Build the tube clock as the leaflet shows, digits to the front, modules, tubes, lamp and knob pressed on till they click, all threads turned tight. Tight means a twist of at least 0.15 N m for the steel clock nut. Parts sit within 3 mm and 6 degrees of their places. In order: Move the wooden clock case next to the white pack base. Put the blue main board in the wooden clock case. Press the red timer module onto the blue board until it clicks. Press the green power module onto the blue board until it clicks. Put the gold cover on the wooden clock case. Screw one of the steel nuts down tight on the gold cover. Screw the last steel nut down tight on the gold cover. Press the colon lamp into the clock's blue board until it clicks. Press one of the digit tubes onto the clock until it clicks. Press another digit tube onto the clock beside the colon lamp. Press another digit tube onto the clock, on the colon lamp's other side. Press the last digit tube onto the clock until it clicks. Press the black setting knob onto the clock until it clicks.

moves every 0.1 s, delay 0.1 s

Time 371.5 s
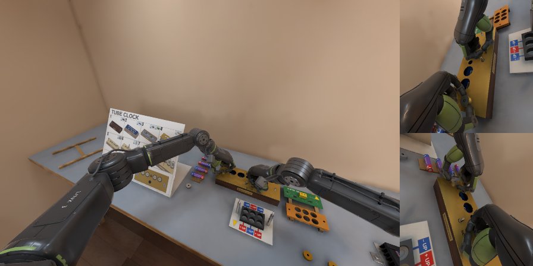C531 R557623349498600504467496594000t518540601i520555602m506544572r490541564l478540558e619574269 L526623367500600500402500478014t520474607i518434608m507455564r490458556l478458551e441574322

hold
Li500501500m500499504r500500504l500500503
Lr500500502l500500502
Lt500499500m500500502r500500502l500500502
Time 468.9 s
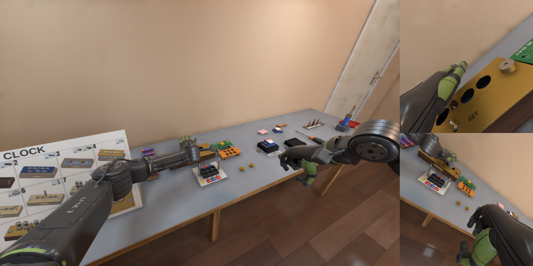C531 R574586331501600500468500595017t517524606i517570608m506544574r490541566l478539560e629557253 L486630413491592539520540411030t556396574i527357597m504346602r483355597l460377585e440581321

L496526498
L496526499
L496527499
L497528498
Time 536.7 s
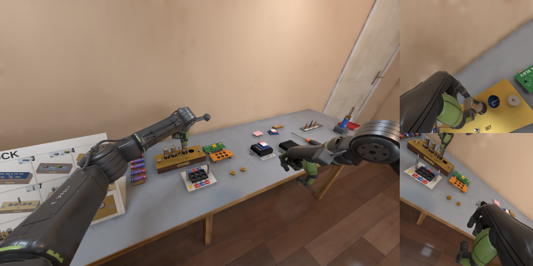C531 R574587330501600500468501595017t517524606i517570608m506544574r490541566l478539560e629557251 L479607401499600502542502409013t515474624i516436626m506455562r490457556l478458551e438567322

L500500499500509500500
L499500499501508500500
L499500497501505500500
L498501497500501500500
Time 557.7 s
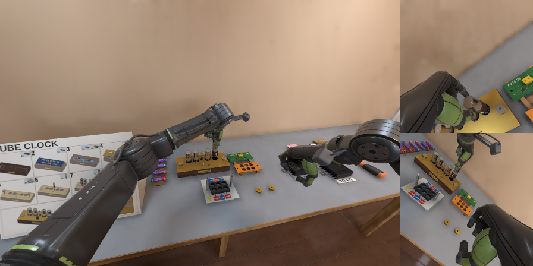C531 R574586330501600500468501595017t517524606i517570608m506544574r490541566l478539560e629557251 L519599390501600501519501402012t515471624i515433625m507455563r490457556l478458551e460563322

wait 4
L498498499
hold
hold
hold
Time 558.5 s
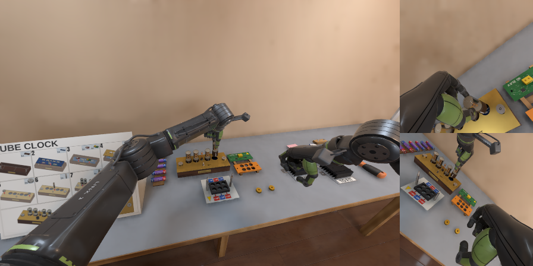C531 R574586330501600500468501595017t517524606i517570608m506544574r490541566l478539560e629557251 L519599391501600501519501402012t515471624i515433625m507455563r490457556l478458551e460563322

L499503499500501501500
L499507498500502501500
L499508498
L498507499
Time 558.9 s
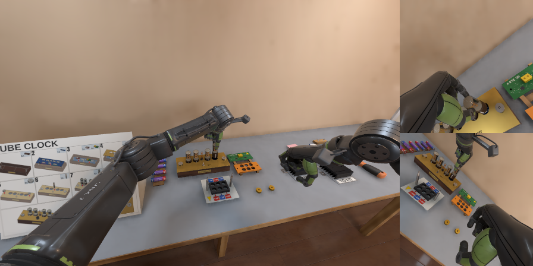C531 R574586330501600500468501595017t517524606i517570608m506544574r490541566l478539560e629557251 L519601390500600501517501401012t515471624i515433625m507455563r490457556l478458551e460564322

hold
L499500499
hold
hold
L499499499501500500500
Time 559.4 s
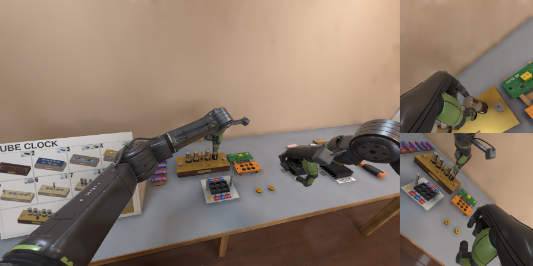C531 R574586330501600500468501595017t517524606i517570608m506544574r490541566l478539560e629557251 L519603390500600501517501401012t515471624i515433625m507455563r490457556l478458551e459565322

L499501499
L499503500
L499503500
L499503499
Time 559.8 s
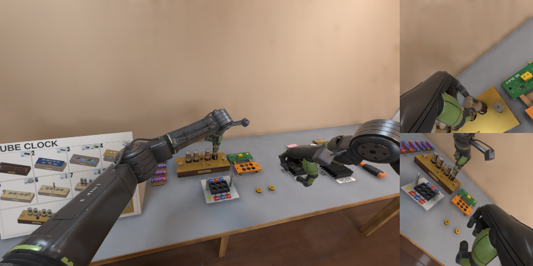C531 R574586330501600500468501595017t517524606i517570608m506544574r490541566l478539560e629557251 L519604391500600502517502401012t515471624i515433625m507455563r490457556l478458551e459566322

L499503499
L498502499
L498502499
L499503499
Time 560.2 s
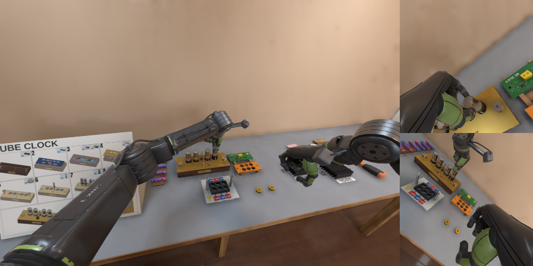C531 R574586330501600500468501595017t517524606i517570608m506544574r490541566l478539560e629557251 L519606390500600502517502401012t515471624i515433625m507455563r490457556l478458551e459567322

L499503499
L499502499
L499502499
L499502499
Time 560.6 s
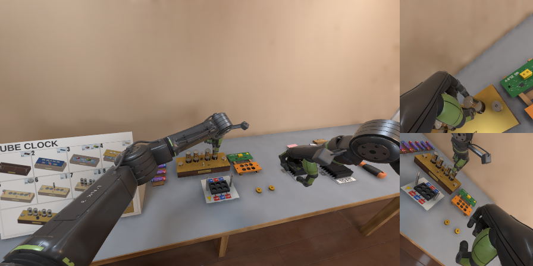C531 R574586330501600500468501595017t517524606i517570608m506544574r490541566l478539560e629557251 L519607390500600502517502401012t515471624i515433625m507455563r490457556l478458551e459568322

hold
hold
Lt501486496i502514496r500500501l501500501
L498502499t502475492i504524491m500500501r500501501
L498505499t504466486i506533485
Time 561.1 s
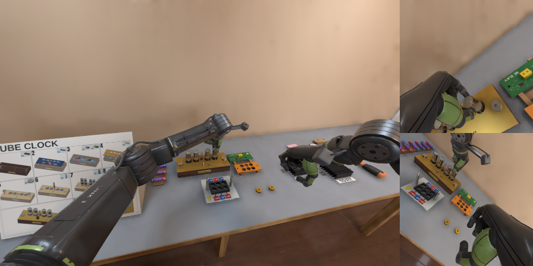C531 R574586330501600500468501595017t517524606i517570608m506544574r490541566l478539560e629557251 L519608391500600502517502401012t515471624i515433625m507455563r490457556l478458551e459568322

L499507499t504466485
L499510499t504466485i506533485r500499499
L498512499m500500499
L498514499l500500499
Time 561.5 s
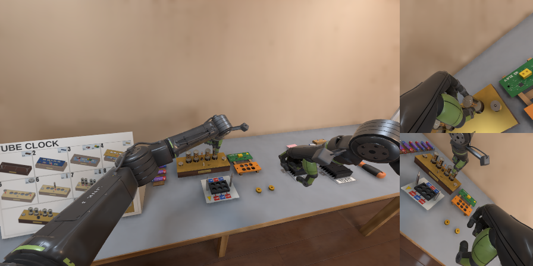C531 R574586330501600500468500595017t517524606i517570608m506544574r490541566l478539560e629557252 L519609391500600503517503401010t515470624i515434625m507455564r490457556l479458551e459569322

L498515500
L498516500
hold
L498517500
hold
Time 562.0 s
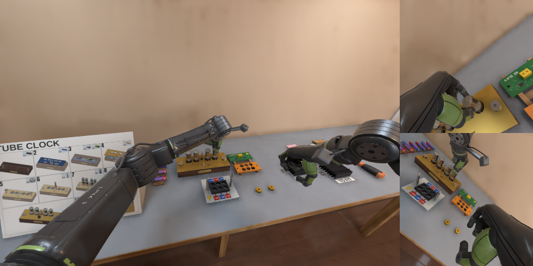C531 R574586331501600500468500595017t517524606i517570608m506544574r490541566l478539560e629557253 L519609392500600504517504401010t515470624i515434625m507455563r490457556l478458551e460570323

L498518499
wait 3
L498510500t502482495i503518495
L498504500t501500500i500501500
L499503500t500502500i500498500
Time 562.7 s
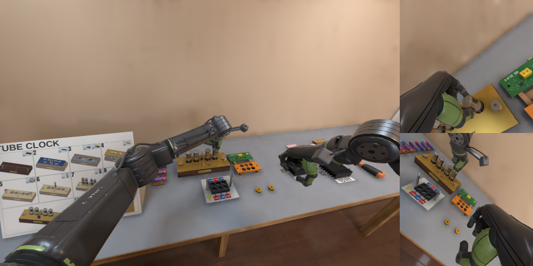C531 R574586330501600500468500595017t517524606i517570608m506544574r490541566l478539560e629557252 L519609391500600503517503401011t515470624i515434625m507455563r490457556l478458551e459570322

L499501499t500503500i500496500
L499494499t500509500i500491500m500501503r500501502l500501501
L499485498t500510500i500491500m500501506r500504504l501502505
L498476497i500495500m500500507r500501505l500501504
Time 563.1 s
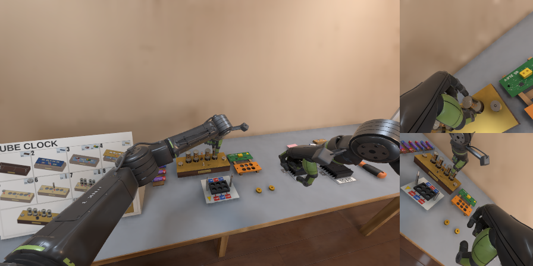C531 R574586330501600500468501595017t517524606i517570608m506544574r490541566l478539560e629557251 L519608391500600502517502401020t515477624i515427625m507456564r490457557l478459551e459569321

L496471496t500498500i500504500m500500509r500502509l501501508
L491475494501504501500t501488499i501509500m500500505r500500506l500501505
L485482490502509502500t500495500i500503500m500500504r500501505
L477485485502514502500t501494499i501505499r500500501l500500501
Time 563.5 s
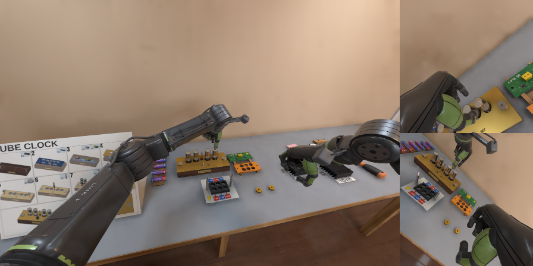C531 R574586330501600500468500595017t517524606i517570608m506544574r490541566l478539560e629557251 L516598389498600503513503401017t515475624i515430625m507457573r490460565l479461559e457565322

L471486481503517503500t501483496i502517496m500500498r500500498l500500498e454498500
L469487479503517503500t500496499i500505499m499500500r499500500l501500500
L470487479503517503500t501486497i502514497m500500498r500499498l501500498
L470487479502518504500t499512503i498489503m500500502r500500502l500500502
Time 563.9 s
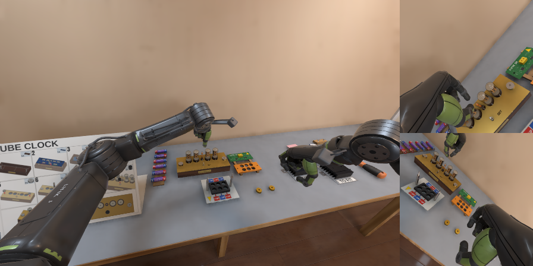C531 R574586330501600500468501595017t517524606i517570608m506544574r490541566l478539560e630557251 L505592381496600509488508401002t516465622i516440623m506456573r490460565l479461558e438565322

L470487479502518504500r500500501l500500501
L470487479503518503500
L470487479503517503500
L469487479502517504500t500502500
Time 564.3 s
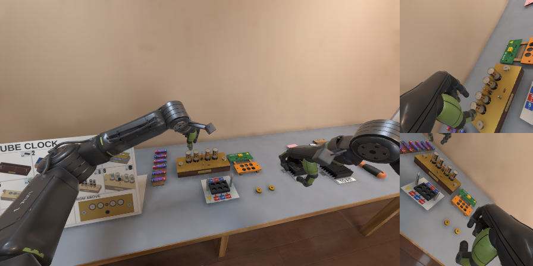C531 R574586330501600500468501595017t517524606i517570608m506544574r490541566l478539560e630557251 L492587372493599515461511409017t515475624i515431626m507456574r490460566l479461559e419564317

L470486479502518504500
L470486479503518503500
L470487479503517503500
L470487479502517503500
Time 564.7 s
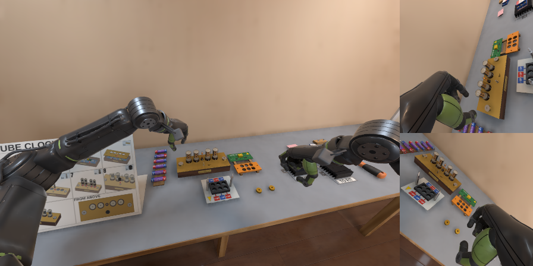C531 R574586330501600500468501595017t517524606i517570608m506544574r490541566l478539560e630557251 L479581363492597522438512423018t515476624i515430626m507456574r490460566l479461559e403563308

L470486479502518504500
L470486479503518504500
L470487479503517503500
L470487479503517503500
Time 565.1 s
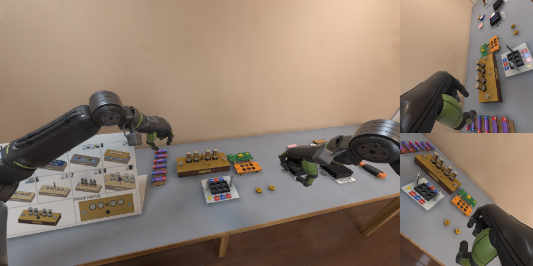C531 R574586330501600500468501595017t517524606i517570608m506544574r490541566l478539560e630557251 L466575354494596528419511443018t515476624i515430626m507456574r490460566l479461559e390561296

L470487480503518504500
L470487480503518504500
L471487479502517504500
L470487479502517504500
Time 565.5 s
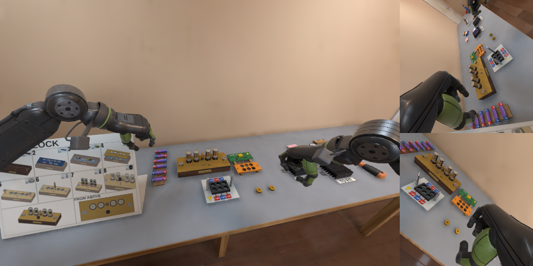C531 R574586330501600500468501595017t517524606i517570608m506544574r490541566l478539560e630557251 L453570346497594534406509466018t515476624i515430626m507456574r490460566l479461559e380559283

L470486479503518504500
L470487479503518504500
L471487480503518504500
L473488481502516503500
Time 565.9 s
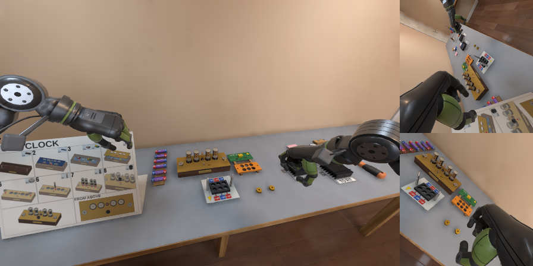C531 R574586330501600500468501595017t517524606i517570608m506544574r490541566l478539560e630557252 L440565337501592538400504493018t515476624i515430626m507456574r490460566l479461559e375557272

L476489483502514503500
L482492487502511503500
L489495492501507502500
L495497496500503501500
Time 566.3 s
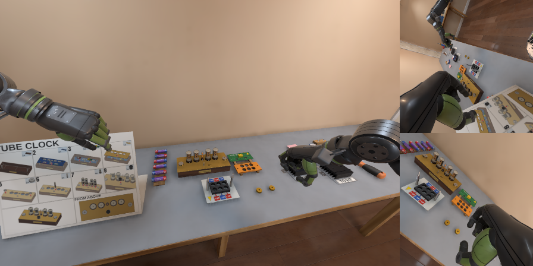C531 R574586330501600500468501595017t517524606i517570608m506544574r490541566l478539560e630557252 L431561331505591541401500512018t515476624i515430626m507456574r490460566l479461559e373556265

hold
hold
hold
hold
L502499499
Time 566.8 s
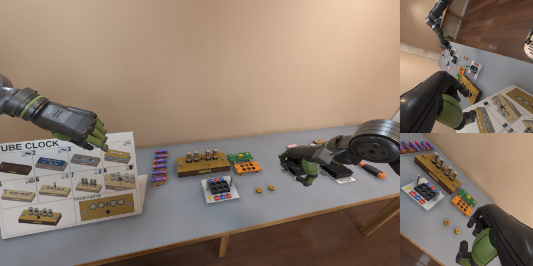C531 R574586330501600500468501595017t517524606i517570608m506544574r490541566l478539560e630557252 L430560330505591541401500514018t515476624i515430626m507456574r490460566l479461559e373555264

hold
L502499499
hold
hold
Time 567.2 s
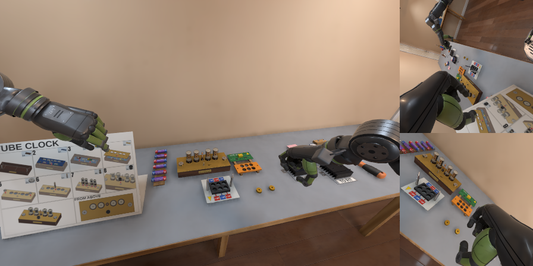C531 R574586330501600500468501595017t517524606i517570608m506544574r490541566l478539560e630557252 L430560330505591541401500514018t515476624i515430626m507456574r490460566l479461559e373555265

hold
B499502500
B498508500
B495518500
B493528499
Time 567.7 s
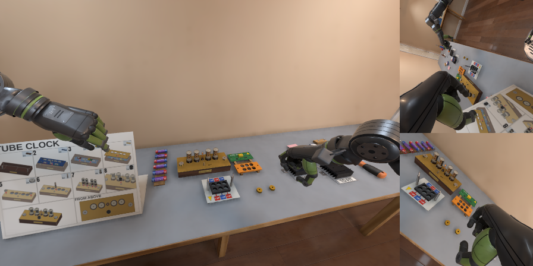C531 R574587330500600500468500595017t517524606i517570608m506544574r490541566l478539560e629557252 L430560330505591541401499514018t515476624i515430626m507456574r490460566l479461559e372555265

B490536499
B488543500
B487549500
B486555499
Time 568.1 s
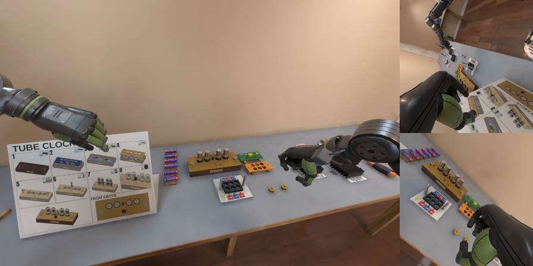C531 R573586330501600500468501595017t517524606i517570608m506544574r490541566l478539560e629557252 L430560330505591540401499514018t515476624i515430626m507456574r490460566l479461559e372555264

B484558498
B483561499
B483562499
B483562499
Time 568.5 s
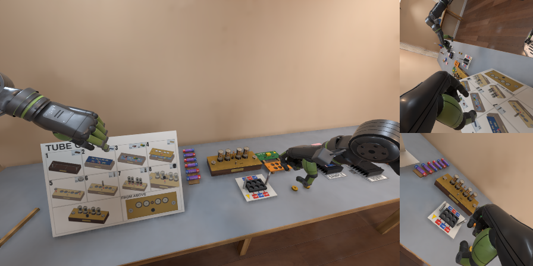C531 R574586330501600500468501595017t517524606i517570608m506544574r490541566l478539560e630557252 L430560330505591540401499514018t515476624i515430626m507456574r490460566l479461559e373555265

B484559499
B485556499
B486552499
B487547499
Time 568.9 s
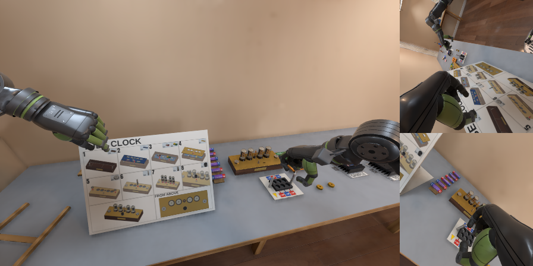C531 R574586330501600500468501595017t517524606i517570608m506544574r490541566l478539560e631557252 L430560330505591541401500514018t515476624i515430626m507456574r490460566l479461559e373555265

B489540500
B492531500
B494523500
B496514499
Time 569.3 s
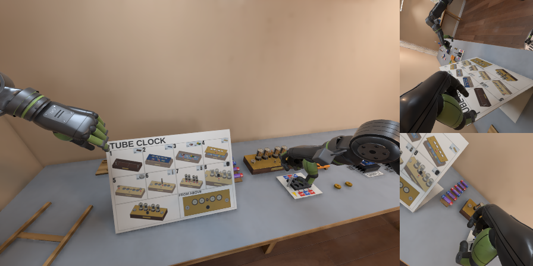C531 R575586330501600500468501595017t517524606i517570608m506544574r490541566l478539560e632557252 L431561330506591541401500514018t515476624i515430626m507456574r490460566l479461559e374556265

hold
hold
hold
hold
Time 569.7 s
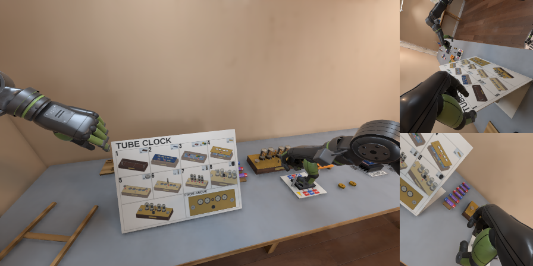C531 R575586330501600500468501595017t517524606i517570608m506544574r490541566l478539560e631557251 L431560330505591541401500514018t515476624i515430626m507456574r490460566l479461559e373556265

hold
hold
hold
L501499499
